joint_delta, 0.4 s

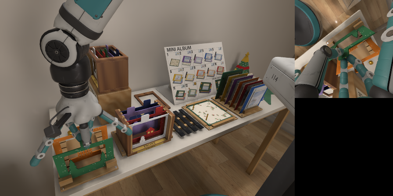R joints -8 47 93 0 39 61, 629 85 143, 0 0 -100, 62 -79 0, 13, tips 0 -14 147, 113 -37 129, 9 12 147, -8 12 146, -113 -37 129. Torso joints 785. Camera 422 385 486, 12 -85 -52, -98 -17 5

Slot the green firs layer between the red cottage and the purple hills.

R501503501501494498494t500507499i500500500m498497500r502496500l500500500
